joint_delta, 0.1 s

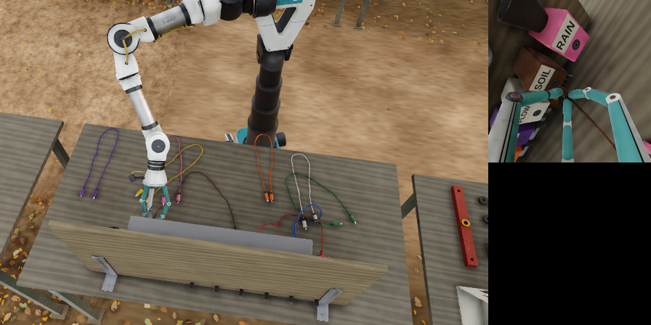R joints 72 80 -120 94 0 -26 -72, 586 -600 102, 67 -24 -71, -67 23 -71, 11, tips 0 -21 200, 7 0 197, -8 -1 196. Torso joints 505. Base. Camera 1186 -473 1426, -50 16 -85, 23 97 5

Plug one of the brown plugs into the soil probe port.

R505489500481516510488504t500500500i482498493m518499493 B500500500
